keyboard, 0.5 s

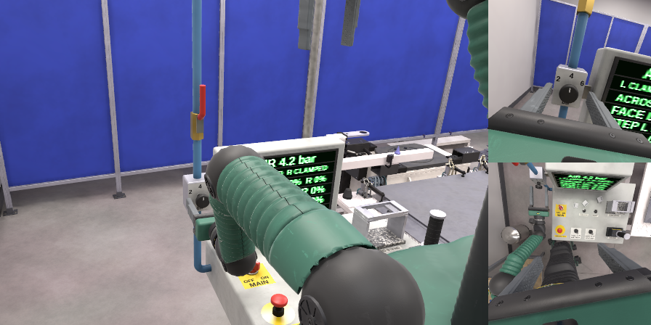R 166 115 895, 0 100 0, 79 0 61, 110. L -81 548 1025, -35 1 94, 94 3 35, 69. Camera 735, 1 39 92, 100 -4 0

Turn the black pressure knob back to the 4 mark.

L> d28 r1 s76 z5
